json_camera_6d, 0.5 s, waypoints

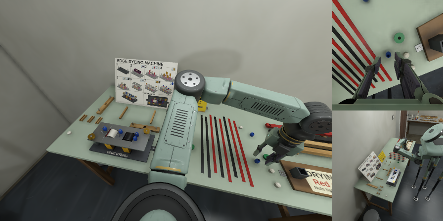R 416 196 499, -1 72 70, 75 46 -47, 36. Base. Camera 552, 0 -72 -70
{"arm": {"position": [0.416, 0.196, 0.499], "rotation": [0.660, -0.522, 0.541, 0.751, 0.463, -0.470], "gripper": 0.036}, "base": [0.000, 0.000, 0.000]}

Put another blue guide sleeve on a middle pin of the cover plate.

{"arm": {"position": [0.419, 0.223, 0.526], "rotation": [0.659, -0.524, 0.539, 0.752, 0.461, -0.472], "gripper": 0.036}, "base": [0.000, 0.000, 0.000]}
